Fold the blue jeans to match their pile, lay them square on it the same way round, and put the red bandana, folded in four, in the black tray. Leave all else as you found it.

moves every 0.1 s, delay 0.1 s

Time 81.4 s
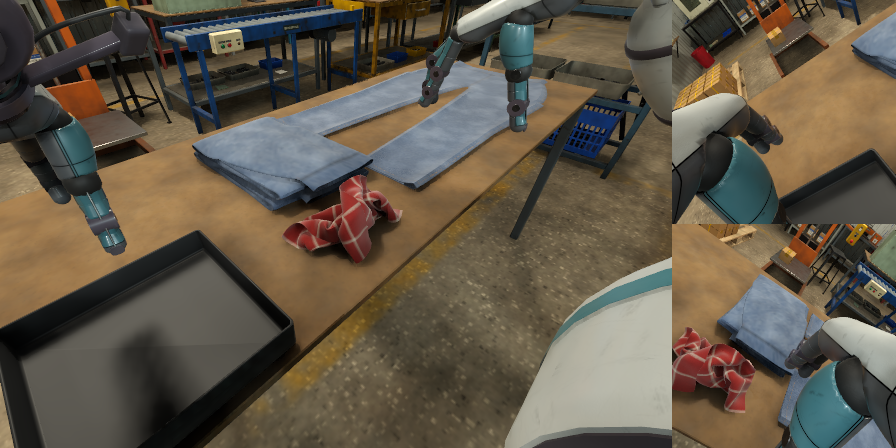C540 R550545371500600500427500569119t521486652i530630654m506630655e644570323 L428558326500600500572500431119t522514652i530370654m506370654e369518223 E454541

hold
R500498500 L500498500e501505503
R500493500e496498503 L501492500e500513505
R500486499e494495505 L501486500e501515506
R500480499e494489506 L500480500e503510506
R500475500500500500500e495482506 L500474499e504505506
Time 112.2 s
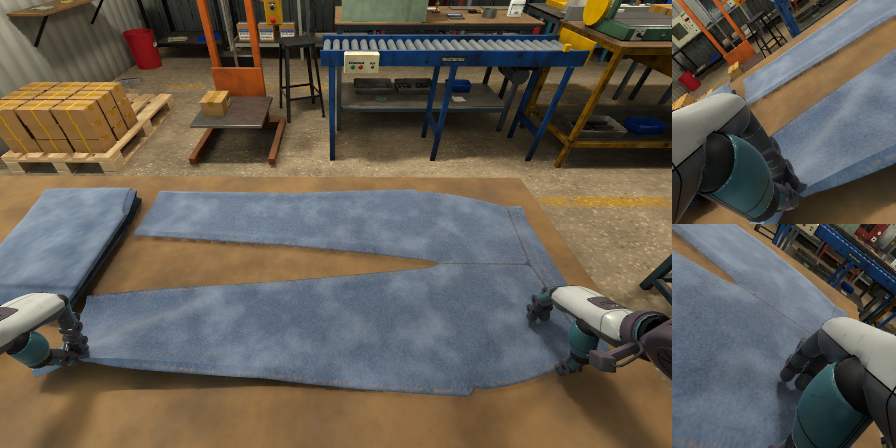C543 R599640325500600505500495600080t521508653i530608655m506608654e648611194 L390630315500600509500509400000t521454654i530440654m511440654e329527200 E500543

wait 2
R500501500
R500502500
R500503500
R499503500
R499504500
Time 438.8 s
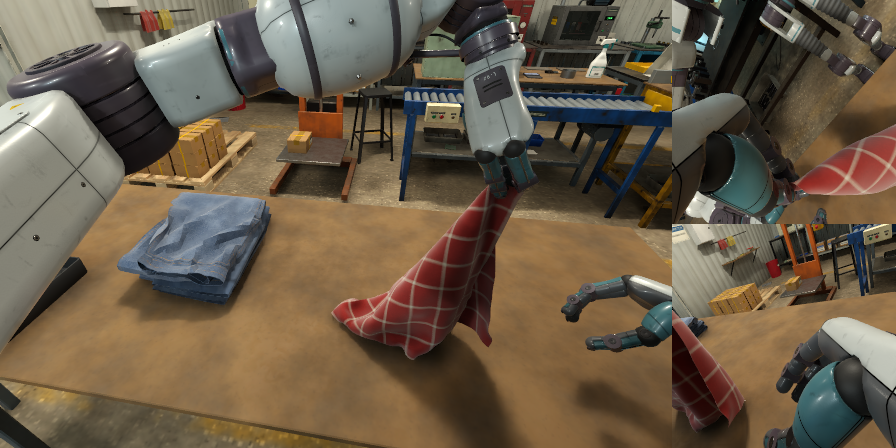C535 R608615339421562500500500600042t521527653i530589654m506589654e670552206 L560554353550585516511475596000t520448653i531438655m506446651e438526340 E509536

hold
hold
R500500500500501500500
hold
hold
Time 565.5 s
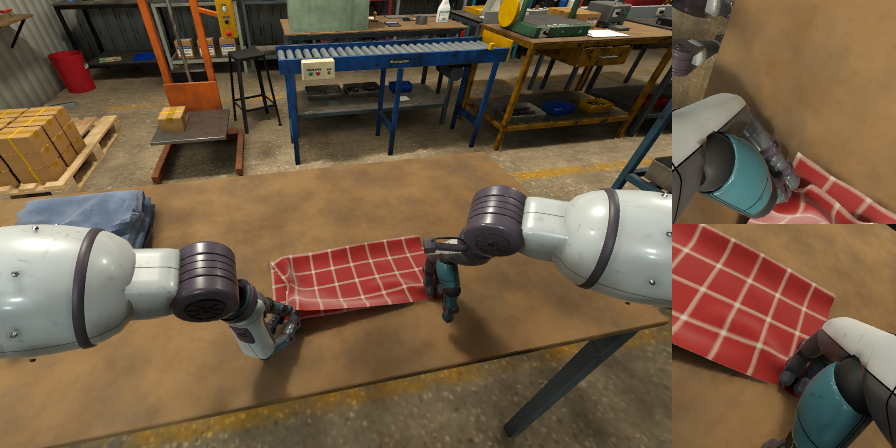C541 R555641352501594467496533594065t521515653i530601654m506600654e655564288 L474640344538555574494421561000t517443651i531438655m503437656e360551280 E488541

hold
Ri500505501 L500500500t508472486i498524488m504514492
L500500499t506485493i498512494m503506495
L500500498t505506500i500493500m503492498
L501501498t504518503i500492499m503486500
L501500498t505521503i500484500m502487499
L501500498t504519503i500485500m502490500
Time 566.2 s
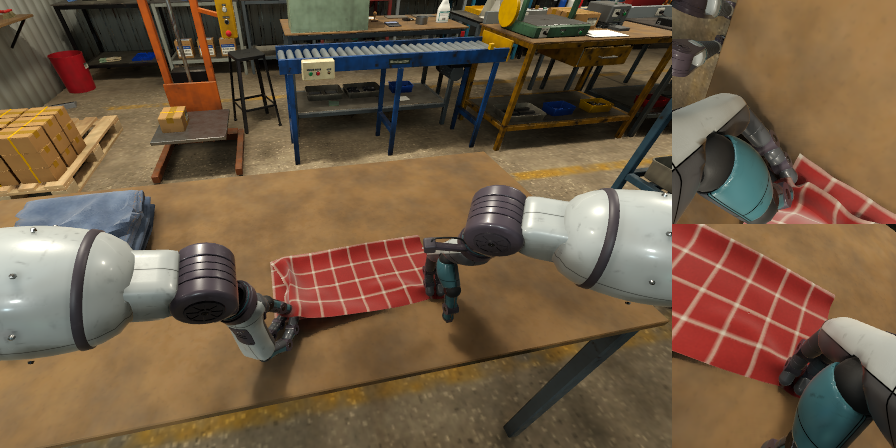C541 R555641352501594467496533594065t521515653i530601655m506600654e655564288 L475640344538555574494421561003t520453652i530431654m505427655e359551280 E488541

L500500498t501507501i500491501m501497500
Lt500501500i500499500
L500500499t499497500
Ri500504500 L501500500
hold
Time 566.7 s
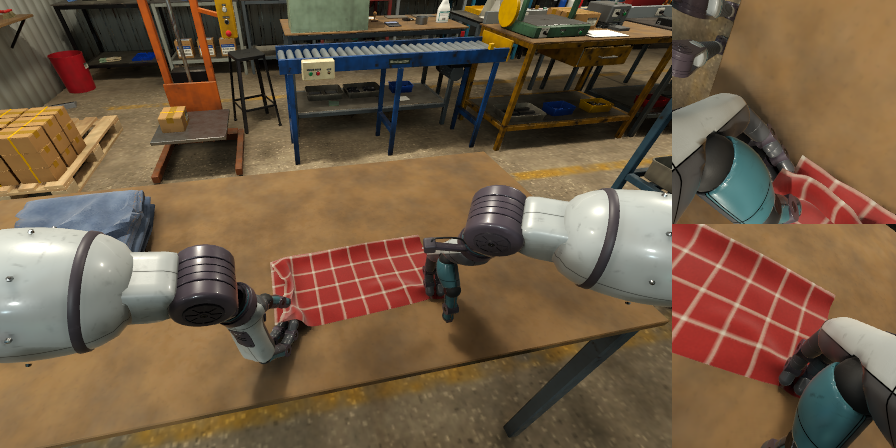C541 R555641352501594467496533594065t521515653i530601655m506600654e655564288 L475640342538555574494421561021t522463653i530421655m506421655e359552279 E488541

hold
Ri500504501
L498500498499500501500
R501501500 L495498492
R501498500 L491494488498500500500
R501493500498501500500 L486491487497499500500
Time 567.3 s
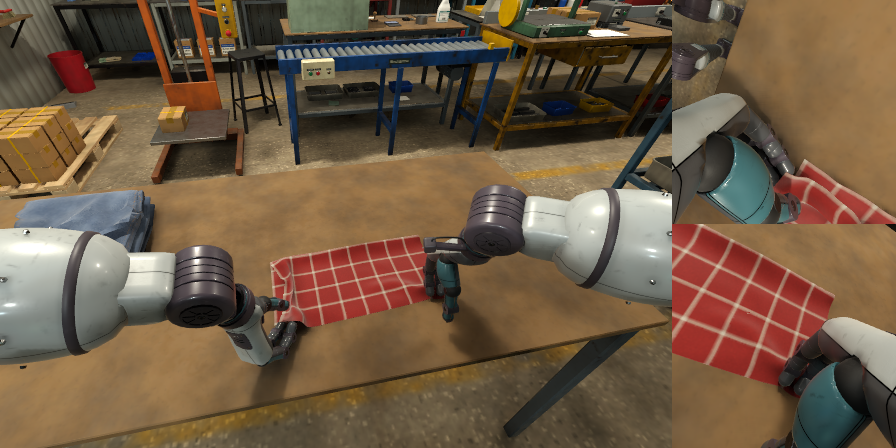C541 R555641352501594467496533594065t521515653i530601655m506600654e655564288 L473639340537556574495422562020t521462654i530422654m506421655e359551278 E488541

R502486501499504501500 L482486489495496500500
R506478503501509503500i500498499 L480481493491492500500
R511473506503513505500i500496499 L480477497489489500500
R513472507504515506500 L483475499488489501500
R513476508504514505500 L489478500488488501500e501482502
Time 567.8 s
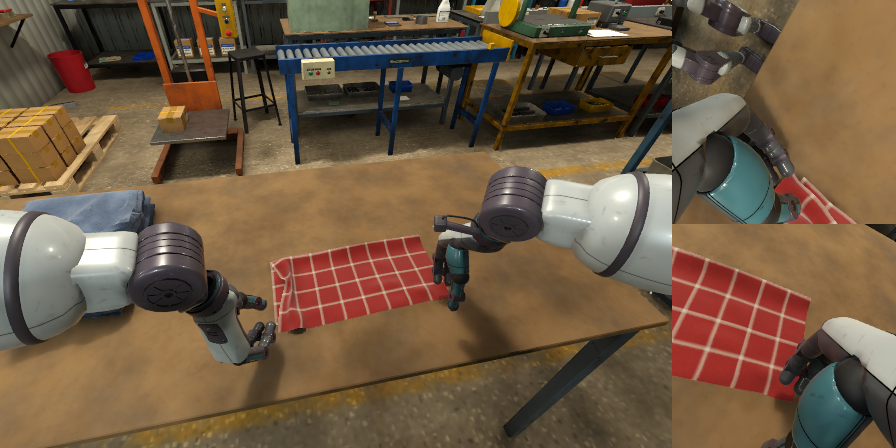C541 R558631353492595469507532595065t521515653i530602655m506600654e658561285 L464631336529566570487430571020t521462654i530422654m506421655e353545272 E488541

R511482508504511504500 L495480503489487500500e504485506
R509486508504509504500 L499482506490487499500e507488509
R508487507504508503500 L501483507490487498500
R508488507504508503500 L500484508490486499500
R508488507504507503500 L500484509490486499500
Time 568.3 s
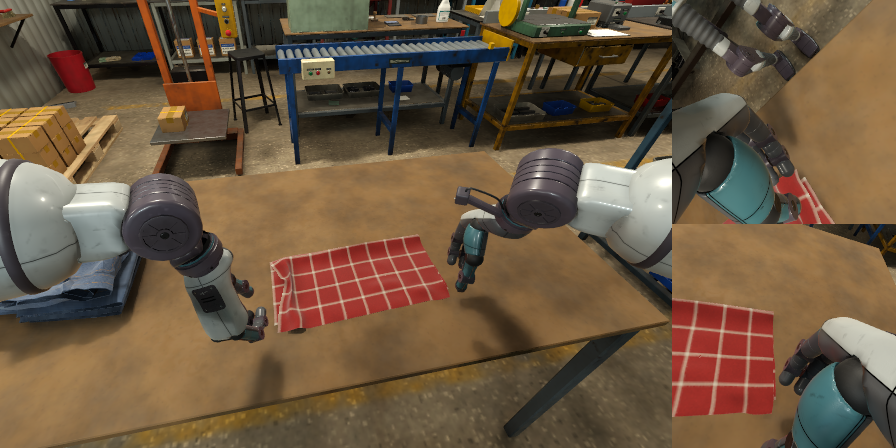C541 R562622357480596478522526594065t521515653i530601654m506600654e662556278 L461621337515578561470445578020t521462654i530422654m506421655e354538273 E488541

R508490507504507503500 L500485510490487499500
R508490507504508502500 L500486512491487498500
R507492507504508502500 L499487513491487498500
R506492507504508503500 L498488514491487498500e507493508
R506494507504508503500 L498488515490487499500
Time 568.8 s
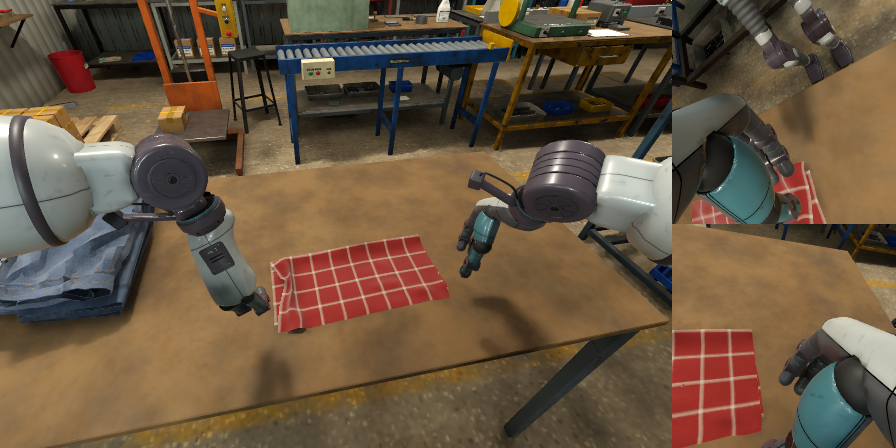C541 R566617361474596488534521592065t521515653i530601654m506600654e664553275 L460614342504587549450459576020t521462654i530422654m506421655e357536277 E488541

R506494507504508503500 L498489517490486499500
R505496507504507502500 L499491517491487499500
R504497506504507502500 L498493517492488499500
R503499505503506502500 L498495515493490499500
R502500504502505502500 L498497512494492499500
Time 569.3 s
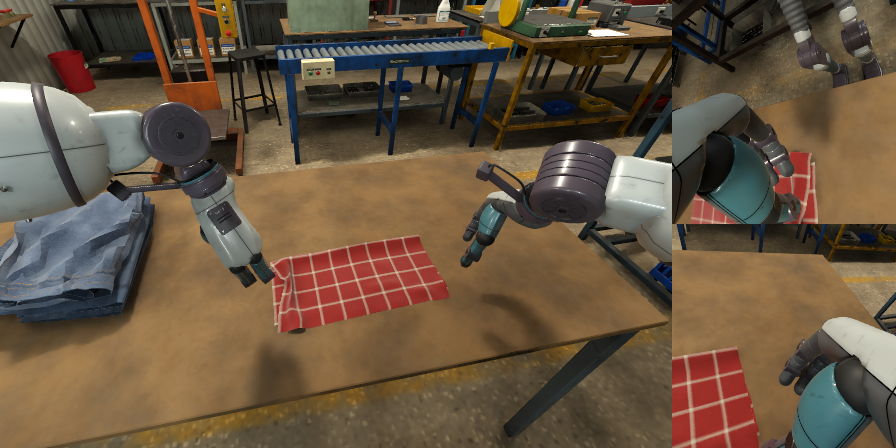C541 R568615365468595498545517588065t521515653i530601654m506600654e665552272 L459610350497594535433472569020t521462654i530422654m506421655e361534282 E488541

R502500503502503501500 L498498507497494499500
L499499503
L500499501500499500500
L500499500e501496501
R500500500
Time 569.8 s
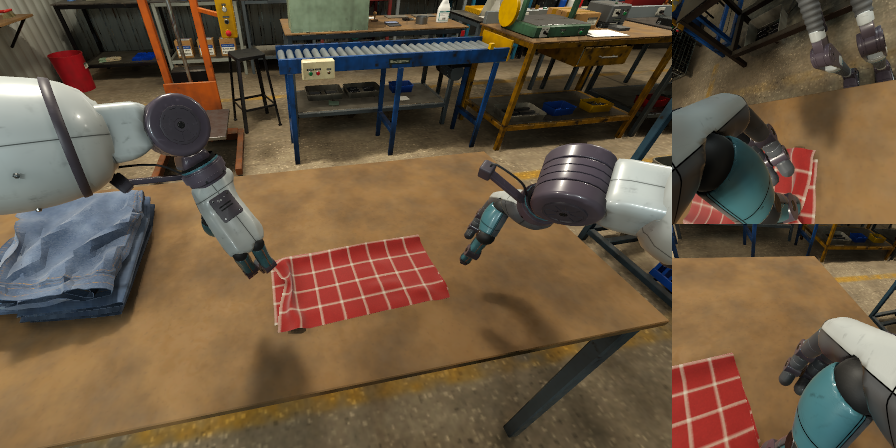C541 R569615366467594501547515587065t521515653i530601654m506600654e666552272 L459609352495595530428476565020t521462654i530422654m506421655e363534284 E488541

hold
Rt500502500i500498500m500499500 L501501500t500502500i500499500m500499500
R499500500500497500500t500505500i500495500m500495500 L503501503499499500500t500505500i500495500m500495500
R499500500501493499500t500509500i500491500m500492500 L507500507498498500500t500508500i500492500m500492500
R500500500501489499500t500510500i500490500m500490500 L512500511498496500500t500509500i500491500m500491500
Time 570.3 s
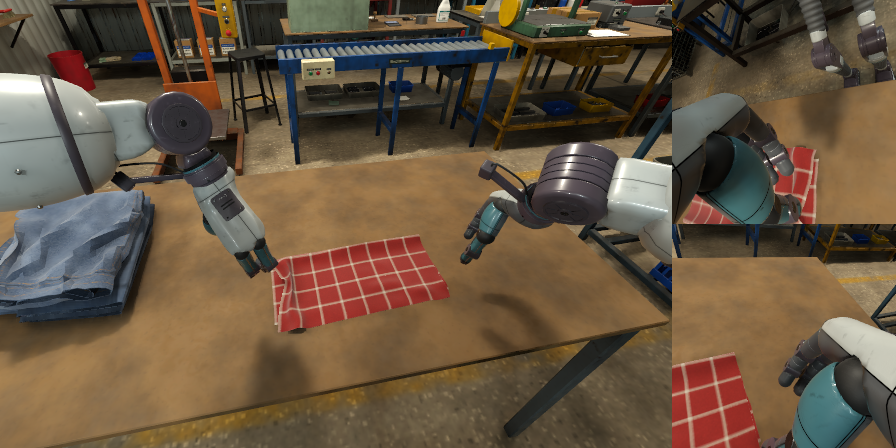C541 R568614366467594500545515588059t522518653i530598654m506598654e666551272 L459609353495595530427476564026t521465654i530419654m506419655e364533285 E488541

R499501499501486498500i500495500m500498500 L516500514497495500500
R499501499502484498500t500498500i500499500m500500501 L518501516497494500500e517500517
R498501499502483498500t500499500i500499500m500498500 L520500518497494499500e519500518
R498501500502482498500t500501500m500499500 L520501518497493499500e519500517
R498501500502482498500t501516497i500490498m500495498 L521500517497493499500e520500517
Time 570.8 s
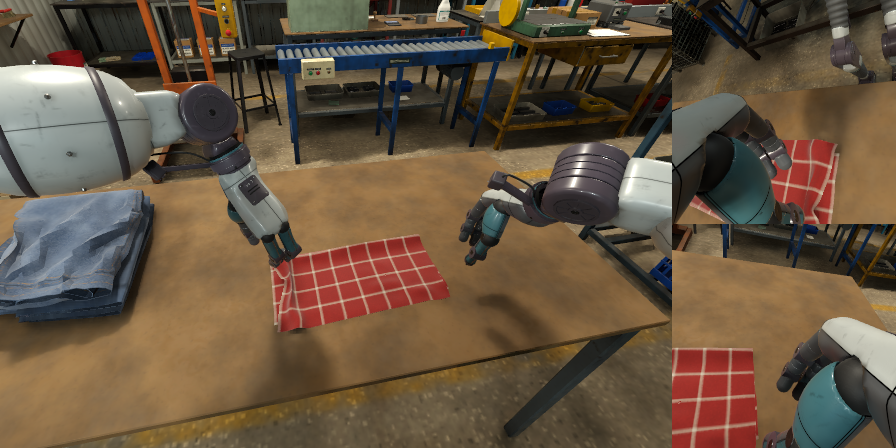C541 R568615365472596495521511597047t521523653i530591654m506591655e667550269 L468609360493597524421480559041t521473654i530411654m506411655e371534292 E488541

R497502499502482498500t500501500i500499500m500499500 L521501517497493500500
R497502499502482499500t500501500i500500501 L521501517497494500500
R497502500502482499500t499495501i500504501m500500501 L521501517497494500500
R497502500501483498500 L522502516496493499500e521502515
R496502500501482498500 L523502516497493499500
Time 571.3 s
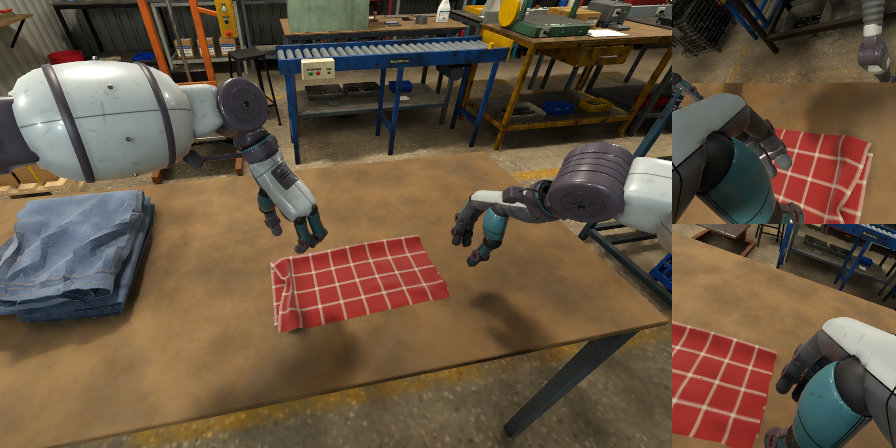C541 R566616365478597490490508599040t521528653i530588655m506589654e667549268 L478610369491598516415484550041t521473654i530411654m506411655e382535301 E488541

R496503500502482498500 L523502516497493500500
R497503500502482498500 L523502515497493500500
R496503499502482498500 L524502514497493499500e522503513
R496503499502482498500 L523502514497494499500e522502512
R496503499501482499500 L523501514497494499500e523502512
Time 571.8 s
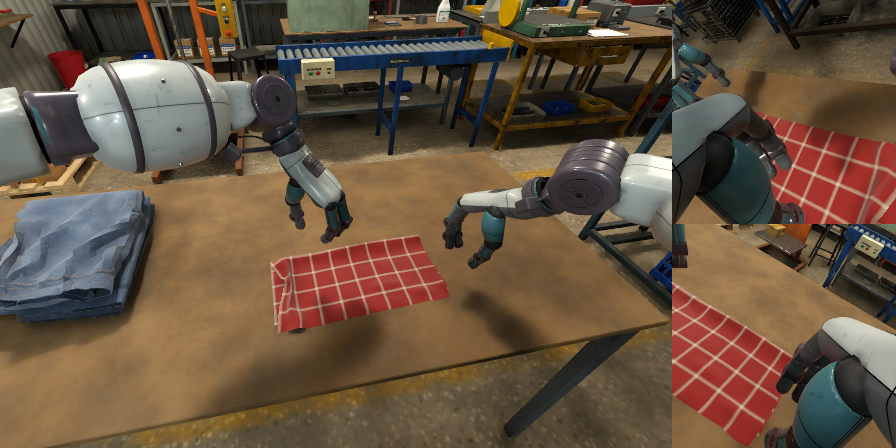C541 R565617365486598488459506591041t521528653i530589654m506589654e667550269 L490611376491599508409488540041t521473654i530411654m506411655e394537309 E488541

R496504499501482499500 L524502513497493499500e522503511
R496504500502483499500e497500507 L525503513497493499500
R495504499502483499500 L525504513498493499500
R496503500503482500500 L525504513499493499500
R495506499503482500500 L525507511499493498500
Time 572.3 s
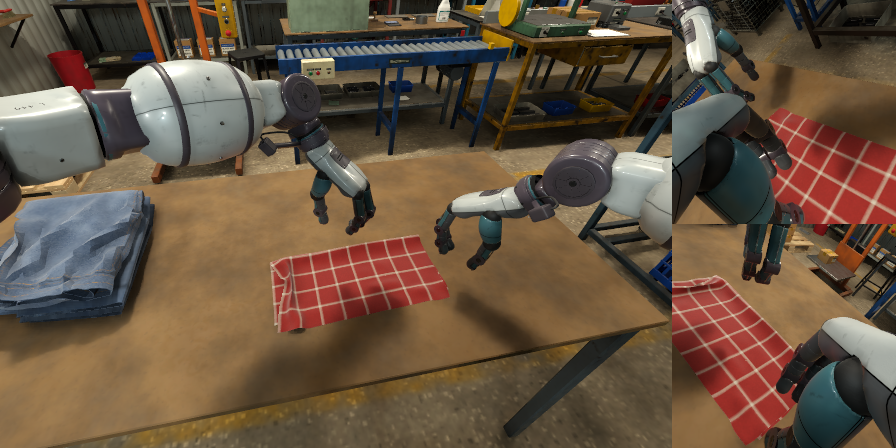C541 R563619364492599488433504574041t521528653i530589654m506589654e665551273 L503612383491600502405491530041t521473654i530411654m506411655e406538315 E488541

R495507500503482500500 L526509511499493498500e519508507
R495508501502482500500 L526510512499492498500e519507506
R495509501502482500500 L526511512499492498500e520507506
R494509501502482501500 L527513512499493497500e521510506
R494510500502482500500 L527515511499493497500
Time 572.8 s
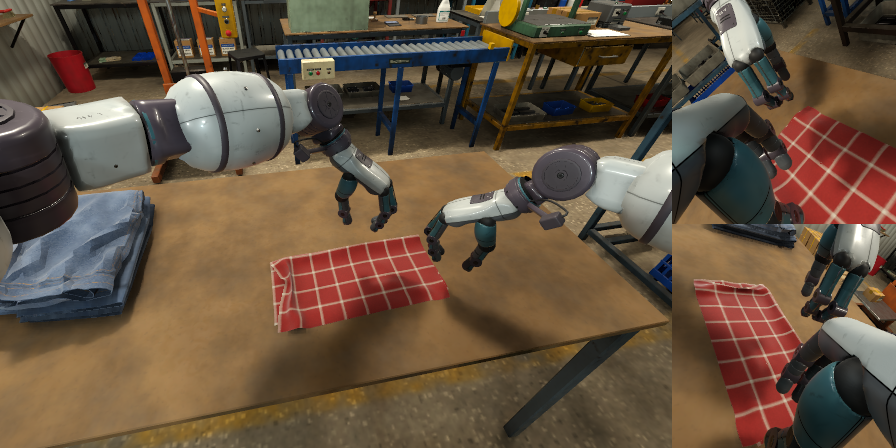C541 R560623365496599491413501550041t521528653i530589654m506589654e663554277 L516617388495600498402495517041t521473654i530411654m506411655e417542318 E488541

R494510501503482500500 L528516511500493498500
R494511501503482500500 L527515511500492498500
R494512502503482500500 L528517510499492498500e524512504
R494512502502482500500 L528518510499493498500e526512504
R493512502502482500500 L529519510499493498500e527513503
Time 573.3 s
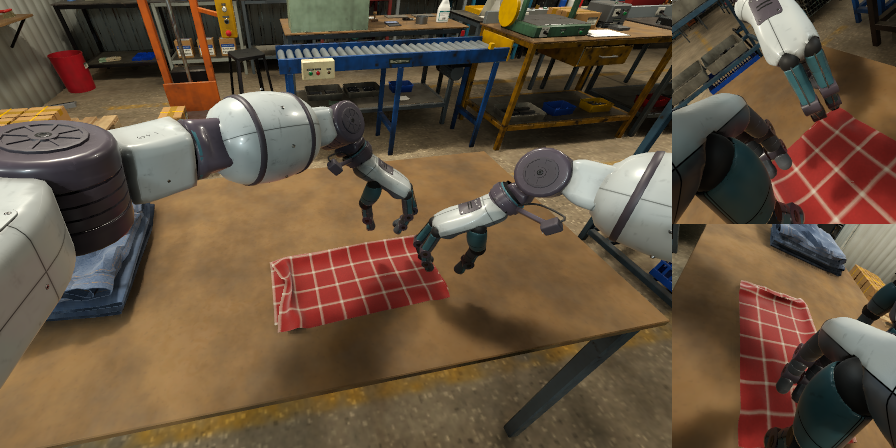C541 R557629366498600495402499520041t521528653i530589654m506589654e659560283 L530625394499600494400499504041t521473654i530411654m506411655e429549321 E488541

R493513502502483500500 L529521509499493498500e526515502
R493512502503483500500 L528519509500493498500e524517501
R494511502502485500500 L525518508500494498500e522523499
R495509501502488500500 L520515506500495498500e517525497
R496506501501491500500 L515510505500496499500e513522497
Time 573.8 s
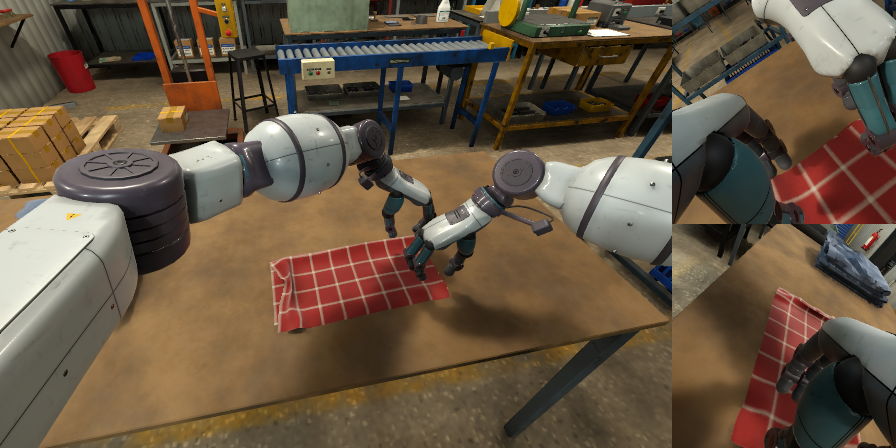C541 R554635367498600499400498491041t521528653i530589654m506589654e653566290 L544634398503600492400502492041t521473654i530411654m506411655e443557322 E488541

R498504500501495500500 L508506502
R499502500500498500500 L503502500
hold
R500499500
L500501500
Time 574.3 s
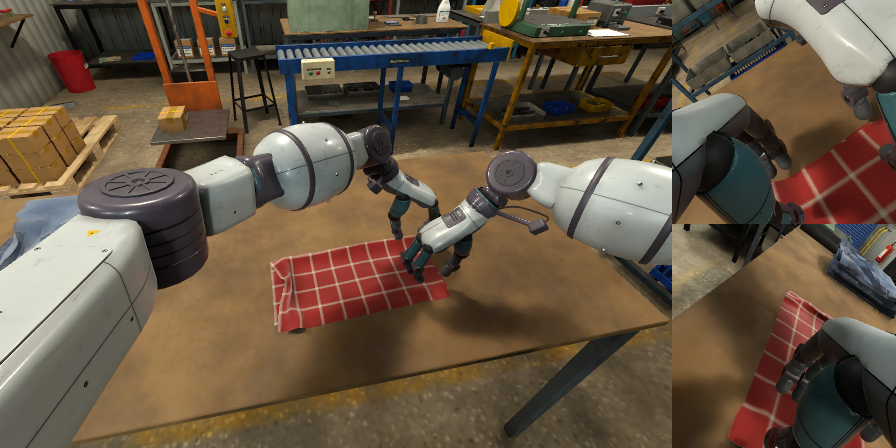C541 R554636367498600500401498484041t521528653i530589654m506589654e652567292 L547636399504600492401503490041t521473654i530411654m506411655e446563322 E488541

R501503501 L501503500
R501508501 L502507500500499500500
R501511501 L502511500
R502512502 L502513500
R502512502 L502512500
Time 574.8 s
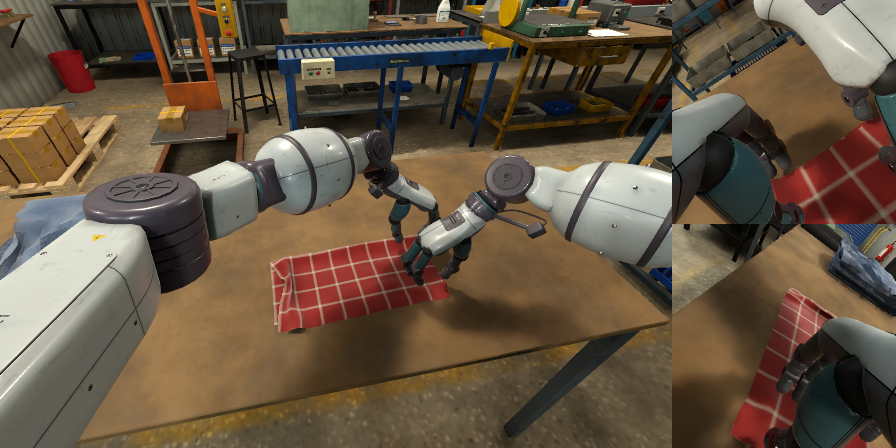C541 R554639367498600499401498484041t521528653i530589654m506589654e651568292 L548639399504600492401503489041t521473654i530411654m506411655e447565321 E488541

R502512502 L502511500
R501509502 L502509500
R500505501
hold
hold
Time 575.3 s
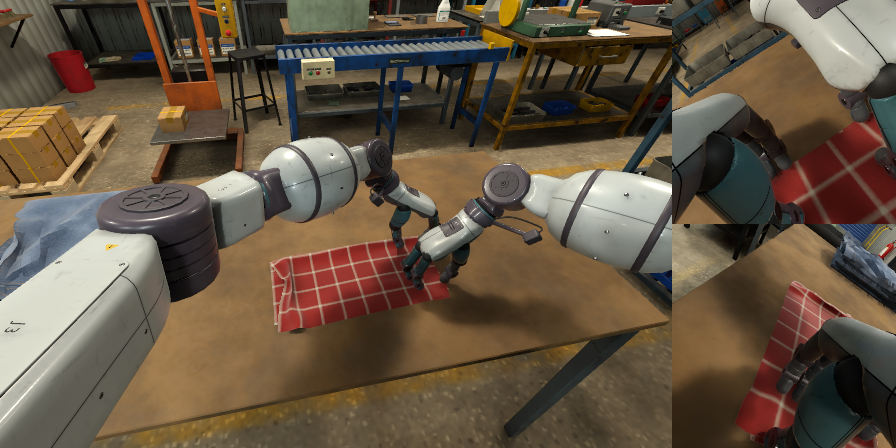C541 R555643368498600499401498484041t521528653i530589654m506589654e650570292 L549643399504600492401503489041t521473654i530411654m506411655e449568321 E488541

hold
L500501500
R500501500 L500502500
R500503500 L500503500
R500504500 L500503500
R500504500 L500504500
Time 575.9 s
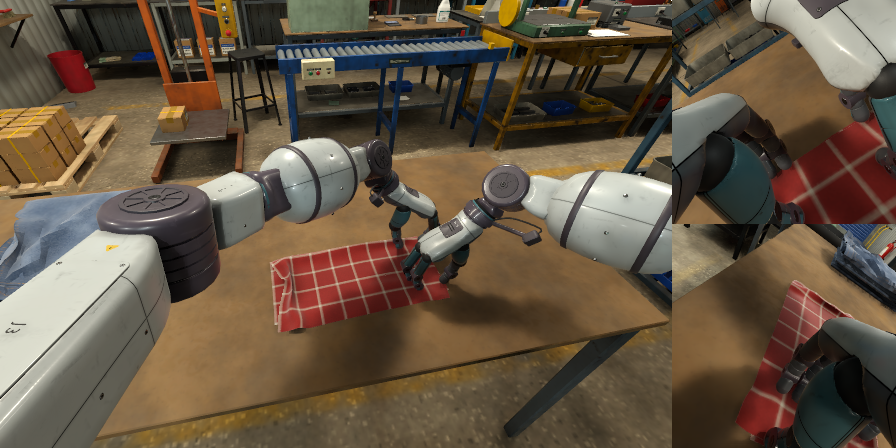C541 R555644368498600500401498484041t521528653i530589654m506589654e650570292 L549644399504600493401503489041t521473654i530411654m506411655e449568321 E488541

R500504500 Lm499500500
Rt500499501 L500503500
hold
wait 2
R500505500t500503500i500497500m500497500 Lt501496500i500503500m500504500
R499504500t500505500i500496500m500495500 L498503500t501494500i500504500m500505500
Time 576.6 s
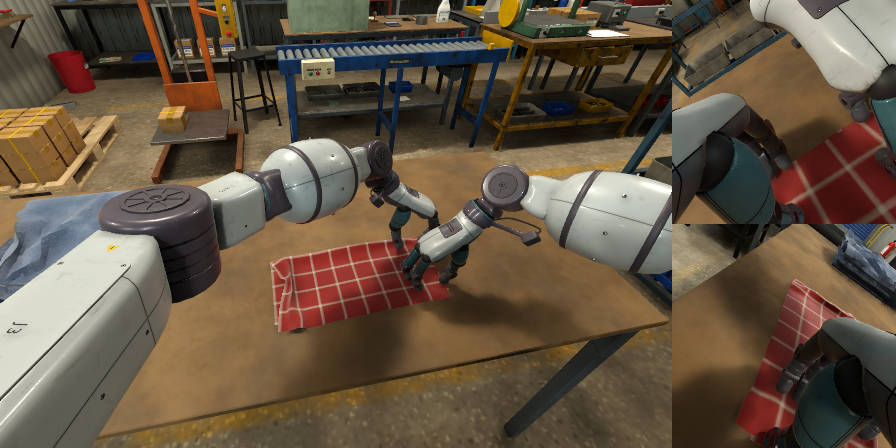C541 R555644368499600500401499484041t521528653i530589654m506589654e650570293 L549644399503600493401503489041t521473653i530411654m505412655e450568321 E488541

R497504500i500496500m500495500 L497504500i500504500m501505500
R496504500t500506500i500496500m500495500 L497504500500499499500t500495500i500505500m500505500
R496504499t500507499i500496500m500495500 L497503500t500495500i500504500m500505500
R496504499t500507499i500496500m500495500 L497504500t500495500i500505500m500505500
R496504499t501508499i500495500m500495500 L497504500t500496500i500505500m500505500
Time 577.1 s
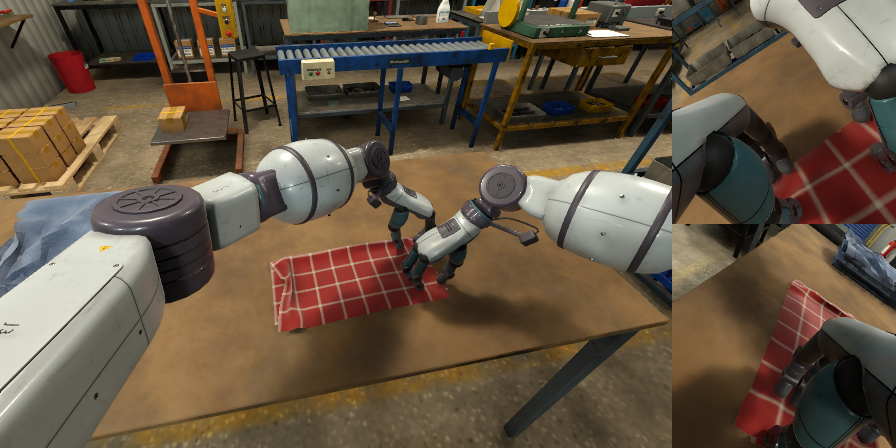C541 R553644368499600500401499484031t521530654i530582654m506581655e650571293 L547644399504600493401503488026t521466653i530418654m506419655e448568321 E488541

R496503500i500496500m500495500 L497504499t500495500i500505500m500505500
R497504500i500495500m500495500 L497503499t500495500i500505500m500505500
R496504500t500505500i500495500m500495500 L496504500t500495500i500505500m500505500
R497504499t500505500i500495500m500495500 L496504500t500494500i500506500m500505500
R496503499t500506500i500495500m500495500 L496504500t500494500i500506500m500506500
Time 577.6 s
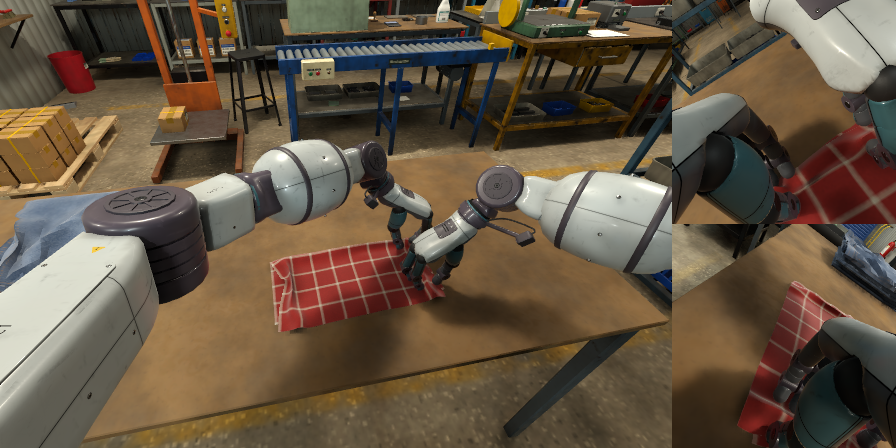C541 R552644368499600500401499484020t521534654i530575655m506574655e649571294 L546644399504600493401503488016t521461654i530424655m506425655e445568321 E488541

R497504499t501508499i500495500m500495500 L496504500t500493499i500507499m500506499
R496504500t501508499i500495500m500495500 L496504500t500493499i500507499m500506499
R497504500t501508500i500495500m500495500 Lt500494499i500506499m500505500
Ri500494500m500494500 Lt500495500i500505500m500499501
Rt500507500i500494500m500494500 Lt500494499i500505500
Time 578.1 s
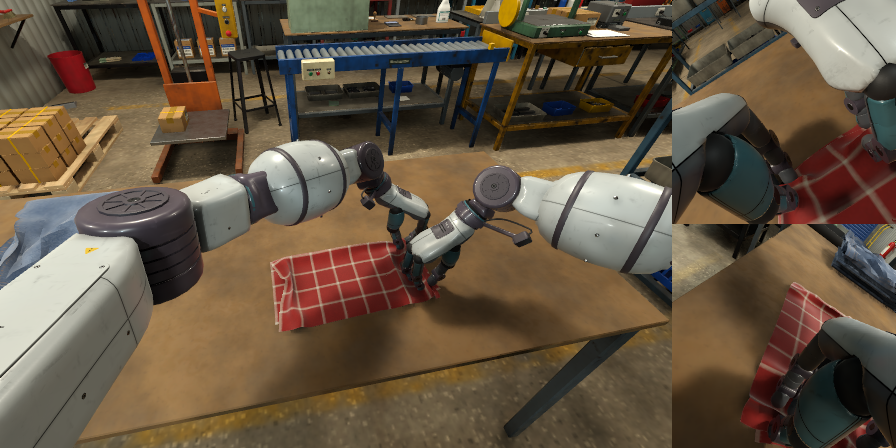C541 R550644368499600500401499484007t521539654i530568655m506566655e649571294 L544644398505600493401504488001t522454654i530433655m505433654e444569320 E488541

Rt500510499i500494500 Lt500499499i500505500
R500504500t500510499i500495499 Lt500496499m500501500
Rt500511498m500498499 Lt501483494i499510495m500505498
Rt501507498i500497499 Lt503469488i499518491m501509496
Rt502520494i499490496m501494497 Lt505460481i499524487m501512494
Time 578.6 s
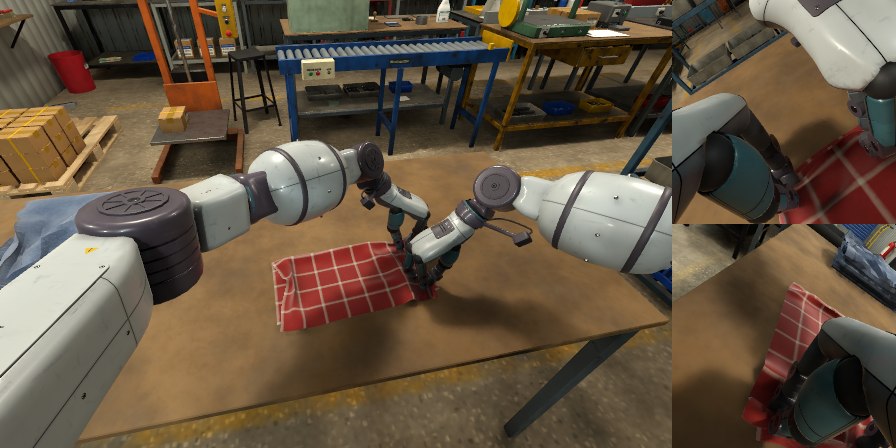C541 R550643367499600500401499484000t521543655i530562655m505562655e649571294 L544644398504600493401504488000t522453654i530435655m505432654e444569321 E488541

Rt504534487i499481492m501489495 L499504501
Rt506544480i498475487m502486492 Lt503463482
Lt504464483
hold
Rt505541481
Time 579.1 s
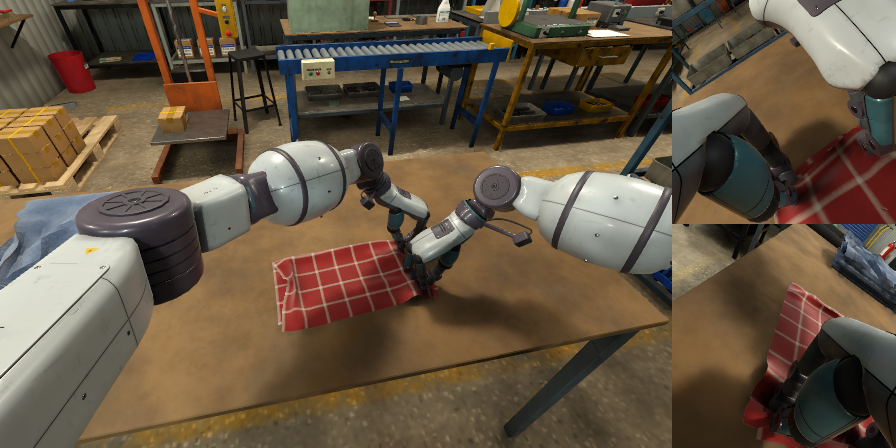C541 R550644368498600500401498484000t521546654i530561654m506560654e649571294 L544644398504600493401504488000t522450653i529434655m506436652e444569320 E488541

hold
R500503499 L500503500
R497501498500500499500 L498501500
R495498498 L495498500
R491494497500500499500i497475488 L490494499500501499500
R489490497500500498500 L487490499500501498500
R486488496501500497500 L485487498
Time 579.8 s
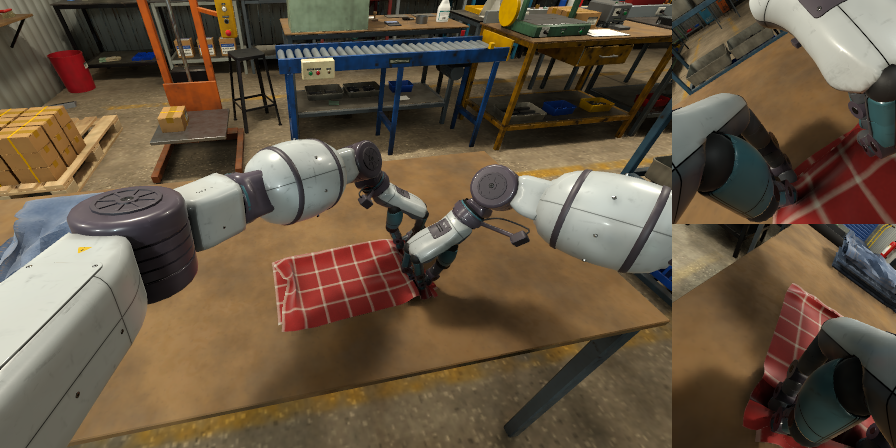C541 R548643367499600500401499484000t521547654i531561654m506559654e648571294 L542643397505600493401504489000t522450653i529433655m506437652e441568320 E488541

R485487497 L485486497499500498500
R485487496501500498500 L484486497
R485486496501500497500 L485487497499501498500e482493498
R485486497501500496500 L484486498500501498500
R485487496501500497500 L484486497500500497500
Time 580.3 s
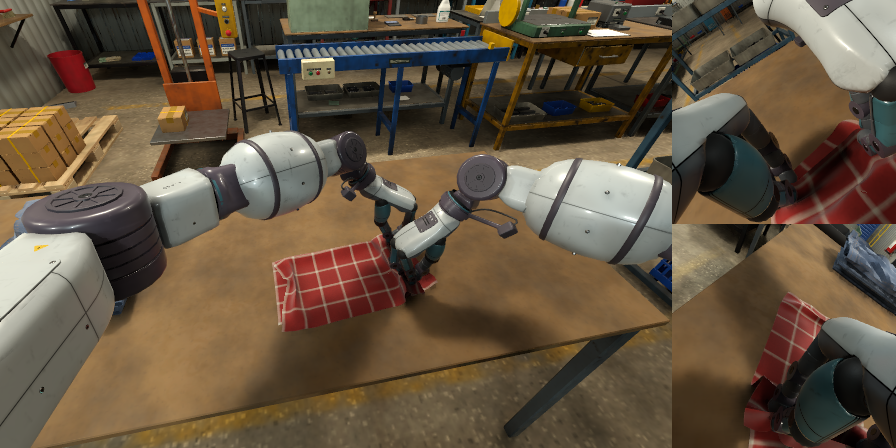C541 R541636365504600502401504484000t520547654i531560654m506559654e646570298 L535636396508599492401507490000t522450653i529433655m506437652e431566319 E488541

R485488496501500497500 L483486497499500497500
R485487496502500497500 L484486497499500497500
R485487496501500497500 L485486497
R487488497501500497500 L486488497500500498500
R488490497501500497500e494495509 L489490498500501498500
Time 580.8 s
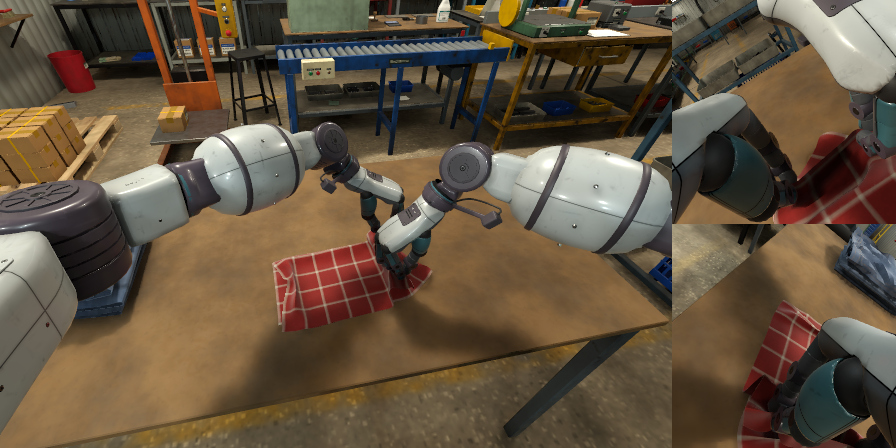C541 R534630363510599505402510484000t520547654i531560654m506559654e643569302 L528630394512599492401511489000t522450653i529433655m506437652e421564317 E488541

R492494497 L491494499
R496497499 L496496499
L499498500
hold
hold
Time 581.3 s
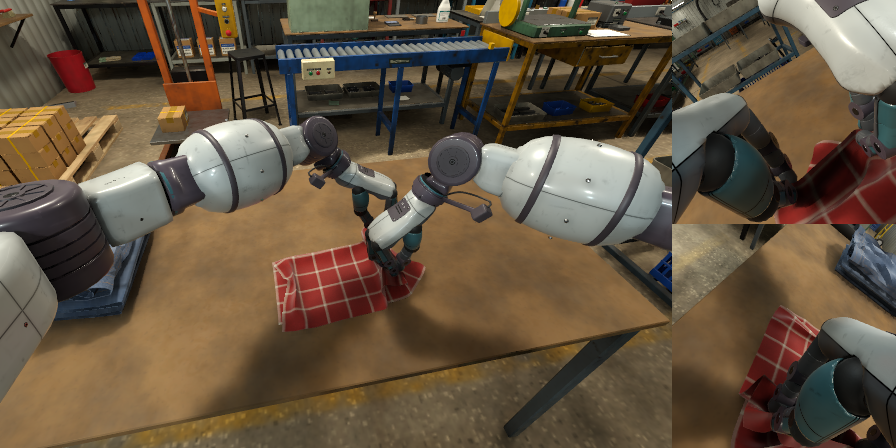C541 R530626363512599506402513484000t520547654i531560654m506559654e641568305 L524626393513599492401513490000t522450653i529433655m506437652e417564316 E488541

hold
hold
R496495499501500499500 L496495499500500499500e495496499
R492489498501500497500 L492490498500500498500e489495497
R486483496502500496500 L486484498500500497500e483495495
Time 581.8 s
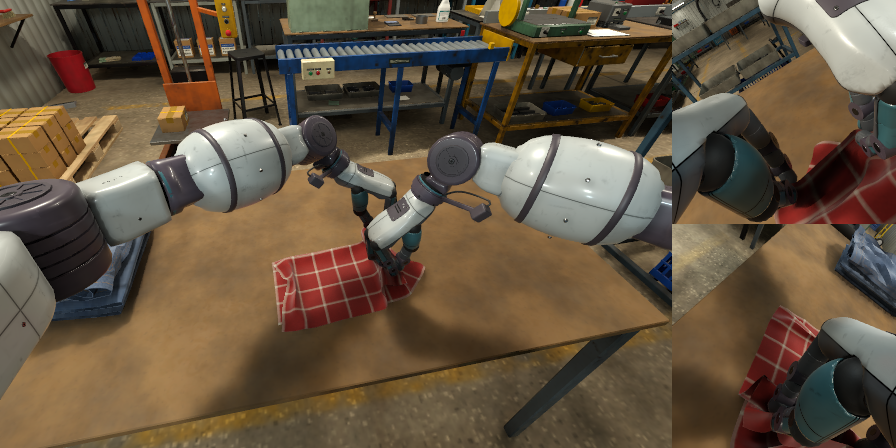C541 R529625362513599506402514484000t520547654i531560654m506559654e640568305 L523625393514599492401513490000t522450653i529433655m506437652e416564316 E488541

R482482495502500495500 L482483496499500496500e481498494
R479482495502500495500 L480482496499500495500e478499492
R479483495502500494500 L478484496499500495500
R477488494502500494500 L477489495499500496500
R477491495503500494500 L477492495500500496500
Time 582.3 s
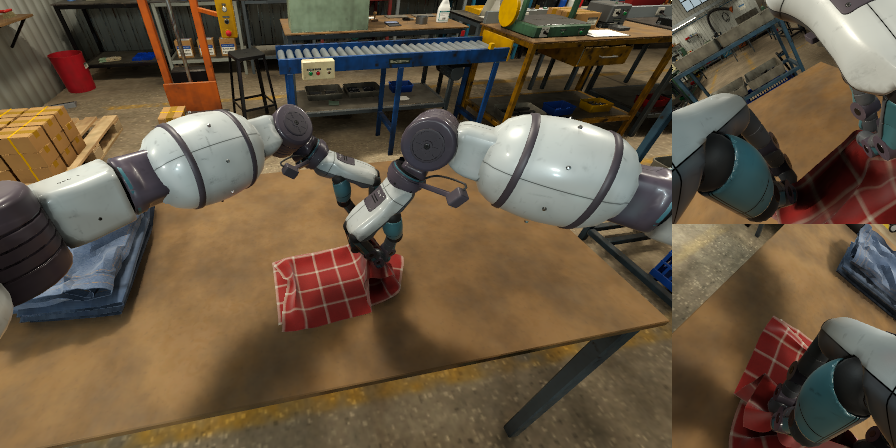C541 R521617360522597510404523484000t520547654i531561654m506559654e634566313 L515617391521597491403520490000t522450653i529433655m506437652e407562313 E488541

R477497494503499494500 L477497495500501495500
R476500494502499494500 L476501495499501495500m501507497e481508489
R475506493502499494500 L476506495499500496500
R475510494503500494500 L475510495499500496500
R475513493503500495500e475503515 L476514494499501495500
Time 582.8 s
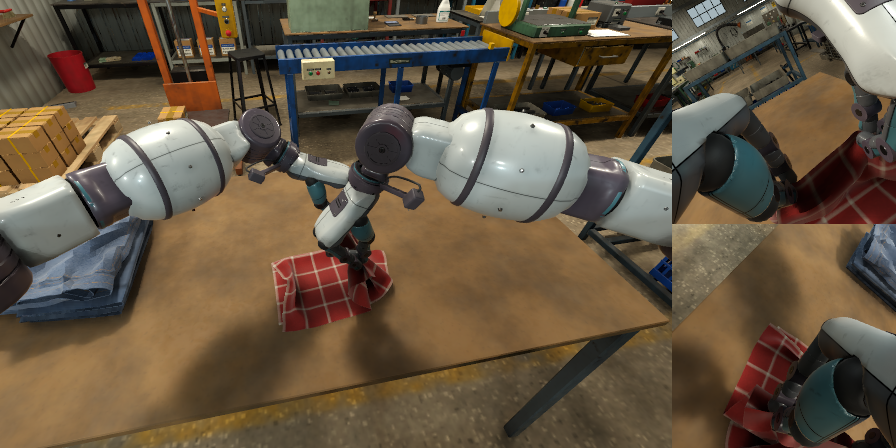C541 R509617357532594514407534484000t520547653i531561654m506559654e622566322 L503617389528596491404527490000t522450653i529434655m506437652e396565307 E488541

R476515494502499495500 L476515495500501495500
R477516494502499494500 L477516495500500496500
R478517494503499494500 L478517496499500496500
R479517495503499495500 L480517496499501496500e491513490
R481519495502499495500 L481519496499501496500e492513490
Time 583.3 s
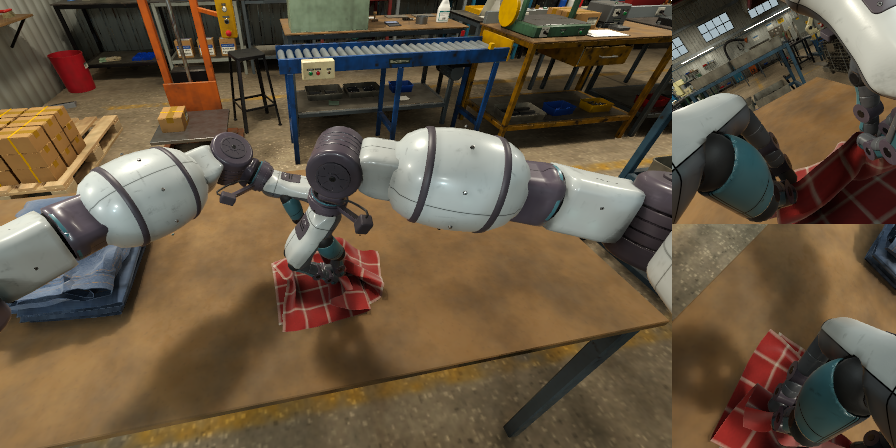C541 R498624355541589519411543485000t520548653i531561654m506559654e609569329 L492625386535593490407535491000t522450653i529434655m506437652e389574300 E488541

R482520495502499495500 L482519496500500496500e493513490
R481519495503499495500 L481520496500500496500
R480519495503500495500 L480520496500500497500
R481520494502500495500 L481520495499501497500
R481517495502499496500 L482517496499501497500
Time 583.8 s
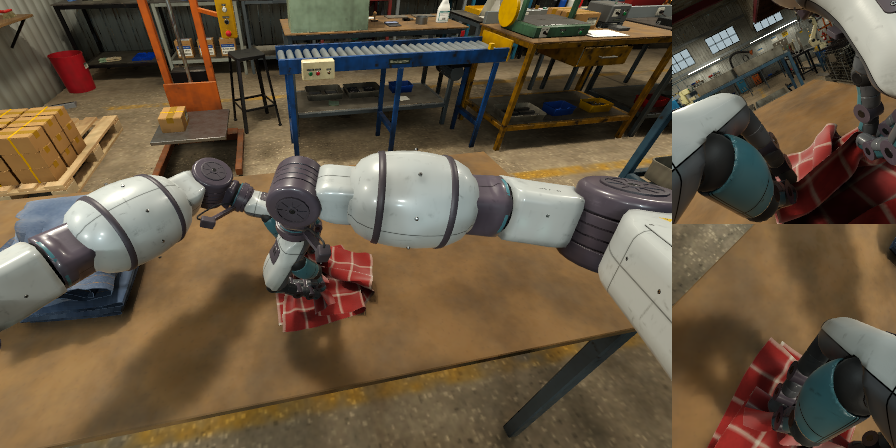C541 R488634353549585522416552486000t520548653i531561654m506559654e595573334 L482635384541590489409541491000t522450653i529434655m506437652e385582295 E488541

R482514496502499497500 L483514497500500497500
R485510496502499497500 L485510497
R489506496 L488507497500500499500
R493502497 L493502499
R498501499500500500500
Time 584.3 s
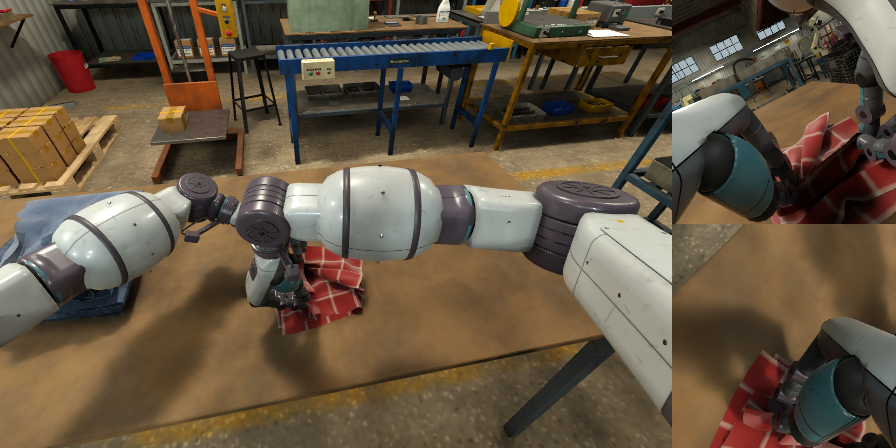C541 R481640351553581525419557486000t520548653i531561654m506559654e585576336 L475640382545589489411544492000t522450653i529434655m506437652e383587290 E488541

hold
hold
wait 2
L500500500
R502498500 L502498500
R505495500500500501500 L506495500500500501500e499494503
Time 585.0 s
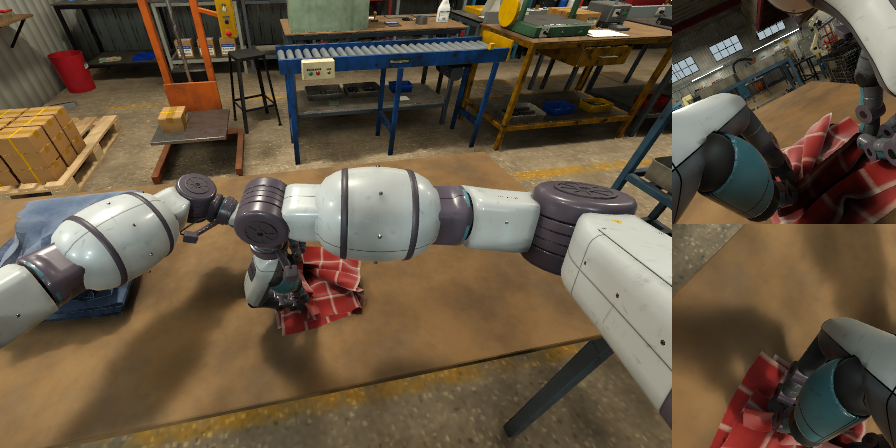C541 R481640351553582524419557486000t520548653i531561654m506559654e584576336 L475640382545589489411544492000t522450653i529434655m506437652e383587290 E488541

R510491500499501502500e513493499 L510491500e500491505
R515488501499501503500 L514488501500500502500
R518485502499501503500 L518485501500500503500
R520484502499500504500 L520484501501500503500
R521482503498501504500 L521482503501500503500
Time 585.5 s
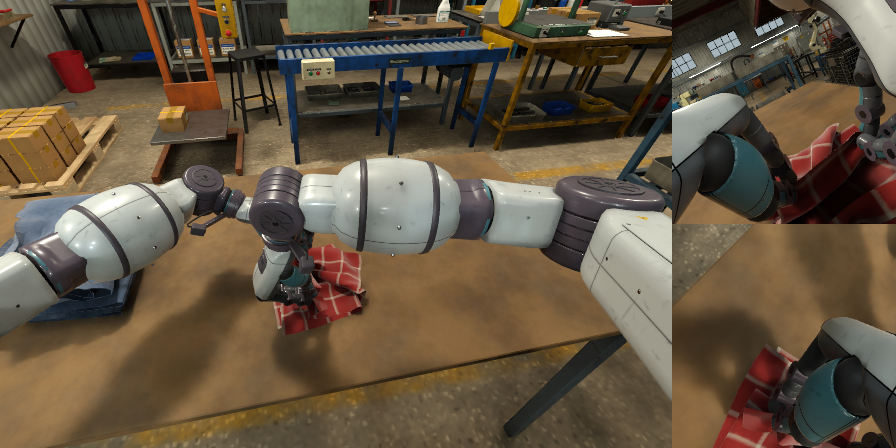C541 R486635351550584523417554486000t520548653i531561654m506559654e591574335 L480635382542590489409541492000t522450653i529434655m506437652e383583292 E488541

R522482504498501504500 L521481504500500503500
R523481505498501504500 L524481505500500503500e509484514
R526480506498501504500 L525480506500500503500
R526480507498501504500 L525480506501500503500
R523482506498501504500e525487490 L522481505501499503500
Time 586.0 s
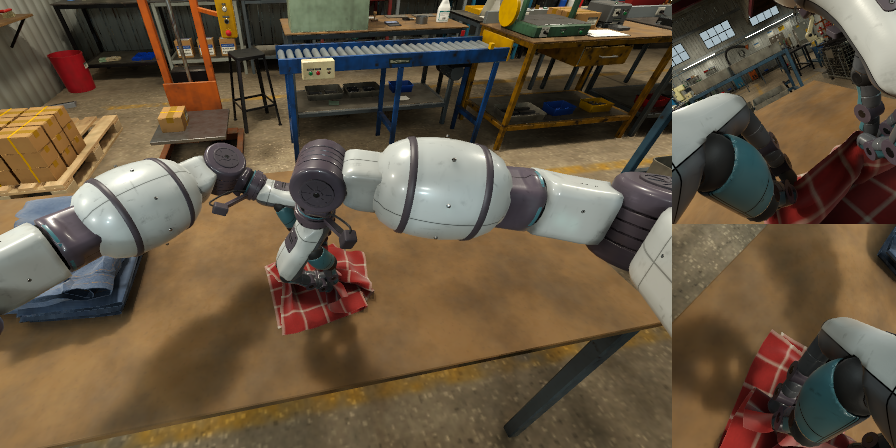C541 R497626353543588520413547485000t520548653i531561654m506559654e605570330 L491626384537592489407536492000t522450653i529433655m506437652e387576298 E488541

R515488504e517491493 L515488503
R506496502 L506496501
R495507499500500498500 L495507500500500499500
R487515497501499496500 L486515498500500497500
R481522495502499495500 L481522496499501496500
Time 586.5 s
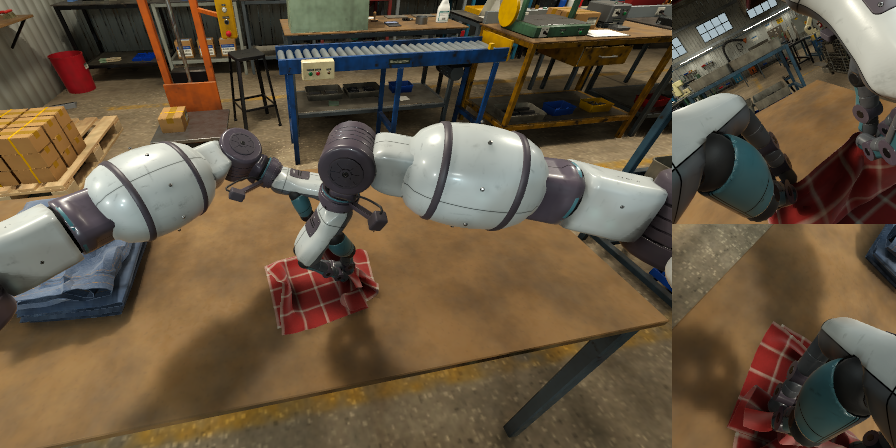C541 R503622355541589519411543485000t520548653i531561654m506559654e612567328 L497621386535593490406534492000t522450653i529433655m506437652e390573302 E488541

R478524494503499495500 L478525495499501496500e492517488
R478524494503499495500 L480523496500500496500e492515489
R480522495502500495500 L481522496500500497500
R482520496502500496500 L482520496500500497500
R483517496502499496500 L483518497500501497500
